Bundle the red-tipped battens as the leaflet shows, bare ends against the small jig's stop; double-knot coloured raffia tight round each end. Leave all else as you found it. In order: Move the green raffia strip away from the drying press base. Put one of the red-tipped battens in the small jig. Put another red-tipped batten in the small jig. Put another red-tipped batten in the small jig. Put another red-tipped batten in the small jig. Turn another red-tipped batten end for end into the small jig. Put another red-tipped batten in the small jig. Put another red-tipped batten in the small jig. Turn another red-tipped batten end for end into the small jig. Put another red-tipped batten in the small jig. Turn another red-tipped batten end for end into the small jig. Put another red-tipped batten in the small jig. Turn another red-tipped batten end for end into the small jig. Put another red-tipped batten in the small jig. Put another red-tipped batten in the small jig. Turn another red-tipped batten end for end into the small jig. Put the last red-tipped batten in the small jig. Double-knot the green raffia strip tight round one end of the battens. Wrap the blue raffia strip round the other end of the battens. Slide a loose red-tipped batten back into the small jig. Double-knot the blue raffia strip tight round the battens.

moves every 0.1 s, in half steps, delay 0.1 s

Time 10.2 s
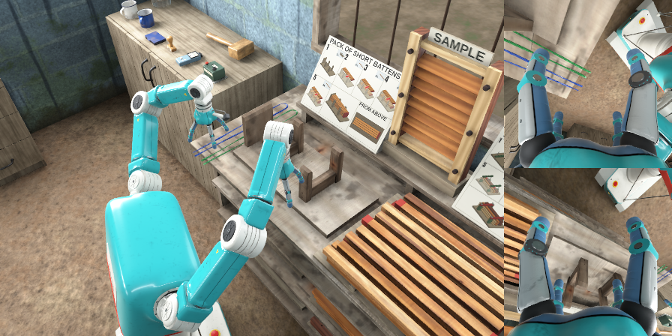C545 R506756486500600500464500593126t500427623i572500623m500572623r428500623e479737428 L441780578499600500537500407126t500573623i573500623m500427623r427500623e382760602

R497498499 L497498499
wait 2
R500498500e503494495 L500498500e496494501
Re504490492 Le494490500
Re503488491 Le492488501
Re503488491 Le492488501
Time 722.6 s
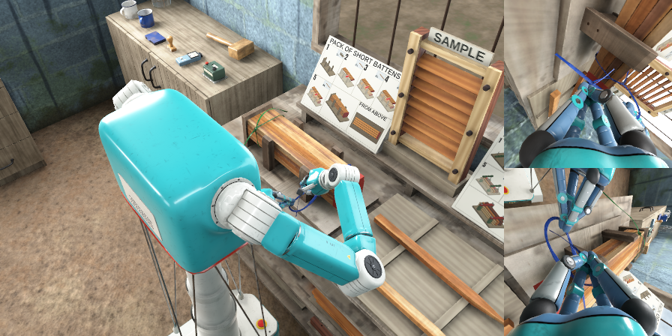C545 R526772502456572554534458584000t500494625i505500627m500506628r495500627e550742402 L512790500586543527480480596000t500503624i507500628m500495627r493500628e430760547

L501486504516510505500
L501490502509506503500
hold
hold
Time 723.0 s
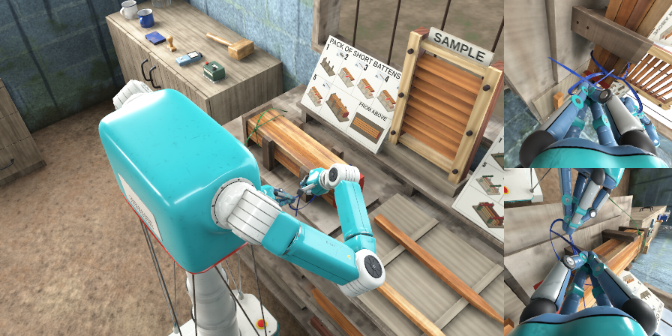C545 R526772502456572554534458584000t500494625i505500627m500506628r495500627e550742402 L513788501586544525488469594000t500503624i507500628m500495627r493500628e432758550

hold
hold
R504500494498508507500 L501498496501508497500
R510502491497514516500 L503496491505516496500
R511502488497514518500 L503496491505520496500
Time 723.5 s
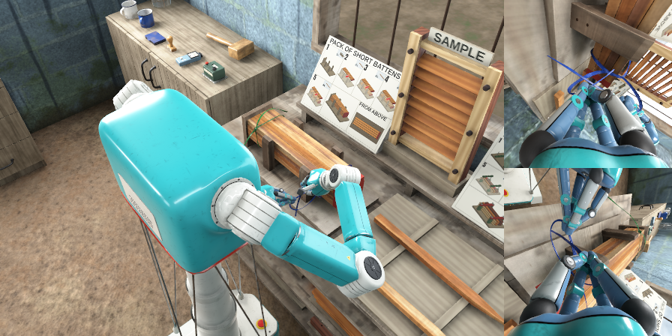C545 R527772502455571555539460583000t500494625i505500627m500506628r495500627e550742401 L513788500588543522491469595000t500503624i507500628m500495627r493500628e432757551

R511504488497514518500 L504498492505520496500e509482527
R511502490497514518500 L507498496504520494500
R510502491497514516500 L510498497503520495500
R506500492499510511500 L510498499503520495500
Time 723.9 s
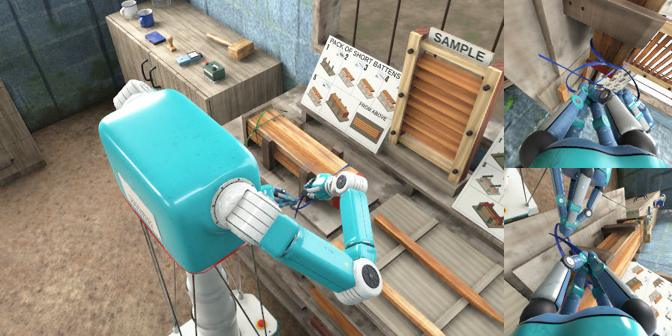C545 R530773499452566558552468579000t500494625i505500627m500506628r495500627e548744397 L515787498591539510504465594000t500503624i507500628m500495627r493500628e434754556

L511498501502520493500
R497498499500500500500 L511498503502520493500
R498498501 L511498501501518496500
L506498500501512497500
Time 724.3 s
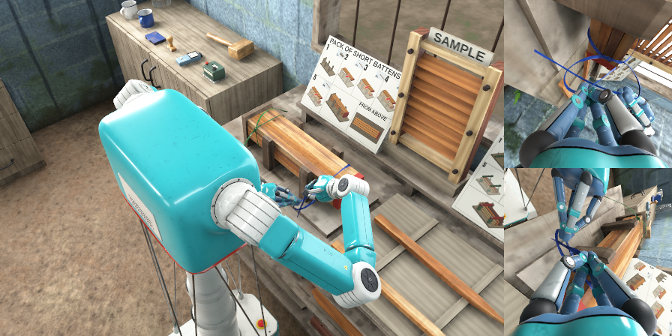C545 R530773499452564560556470577000t500494625i505500627m500506628r495500627e547745395 L518787498594535497517464592000t500503624i507500628m500495627r493500628e435750561

L502498499
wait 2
Rt500516490i474500485m500473485r526500485
Rt500505495i490500493m500488493r510500493
Rt500491498i508500497m500508498r490500498
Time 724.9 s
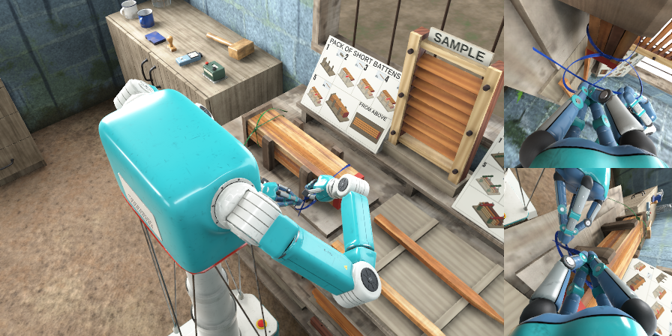C545 R530773499452564560556470577000t500494625i505500627m500506628r495500627e547745396 L518788498594534494520463591000t500503624i507500628m500495627r493500628e435749563

Rt500485500i517500497m500516497r482500498
Rt500486499r480500497
Rt500491499i511500498m500509497r487500496
Rt500498499r496500498
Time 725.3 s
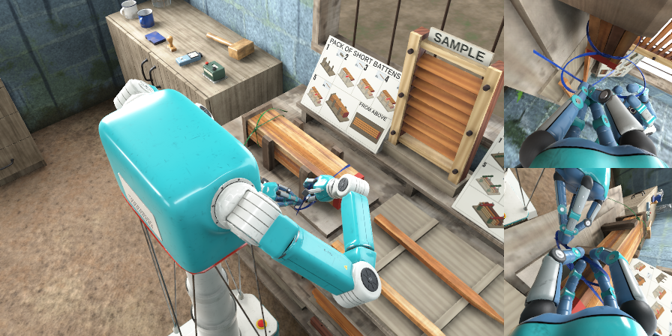C545 R530773499452564560556470577022t500481624i515500624m500516625r483500625e547745396 L518787498594534494520463591000t500503624i507500628m500495627r493500628e435749563

Rt500501499i501500499r501500499
Rt500502500
hold
hold
R506496492
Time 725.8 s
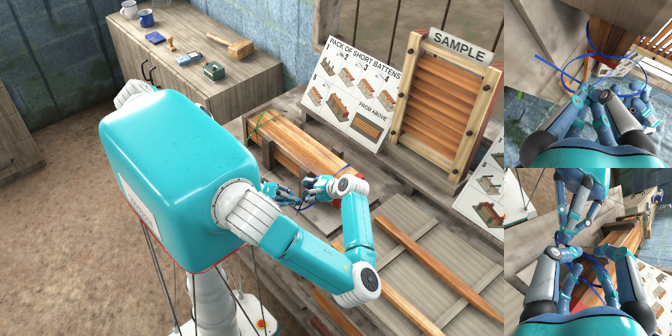C545 R530773499452564560556470577026t500480623i520500623m500519623r480500623e547745396 L518787498594534494520463591000t500503624i507500628m500495627r493500628e435749563

R512494484
R516492478
R520492477
R522494476506496500500
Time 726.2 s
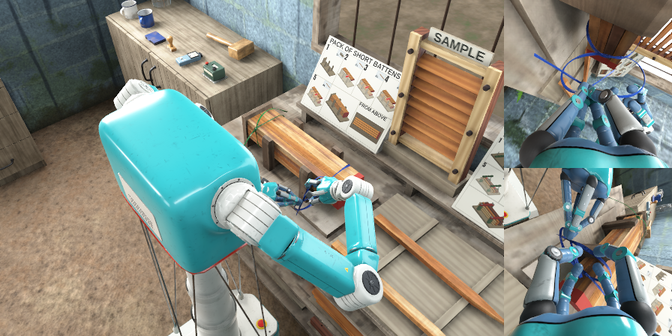C545 R533772495452564560556470577026t500480623i520500623m500519623r480500623e547744393 L518787498594534494520463591000t500503624i507500628m500495627r493500628e435749563

R522496476512492498500
R518500484520490496500
R516506491526488496500
R513508496528484497500
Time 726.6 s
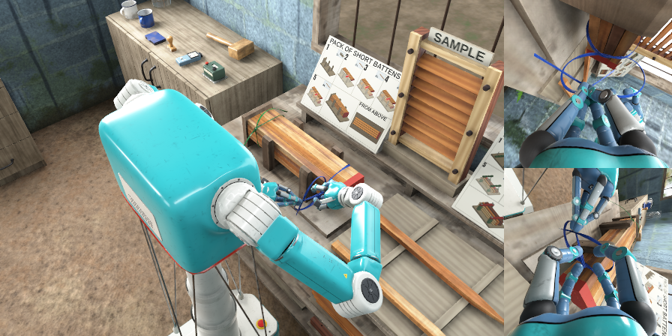C545 R537772491450560562551462577026t500480623i520500623m500519623r480500623e546743388 L518787498594534494520463591000t500503624i507500628m500495627r493500628e435749563

R511508496528484497500
R511508496530484495500
R511510496530484495500
R510510499528484495500
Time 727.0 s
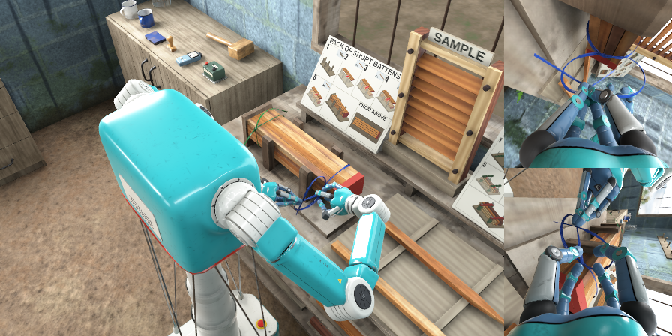C545 R540774490443546568539442572026t500480623i520500623m500519623r480500623e542748388 L518787498594534494520463591000t500503624i507500628m500495627r493500628e435749563

R510510499528486495500
R511514501528486495500
R512518505524486496500
R510520511516490497500
